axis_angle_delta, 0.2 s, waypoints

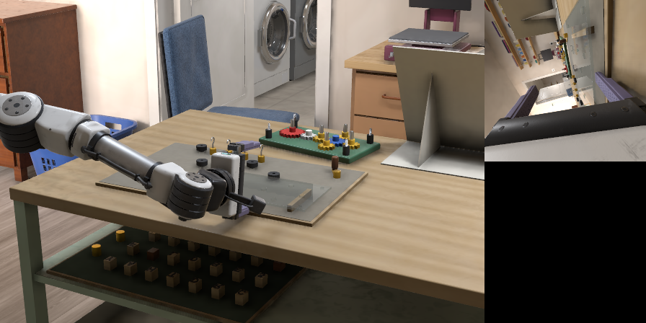R 641 661 76, -54 83 -16, 9 -13 -99, 110. Base. Camera 1912 -58 604, -83 46 -32, 48 87 -1

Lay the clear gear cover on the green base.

position: -0.5 0.6 0.0; rotation: -1.00 0.06 0.03 0.5; gripper: 7.0
base: 0.0 0.0 0.0
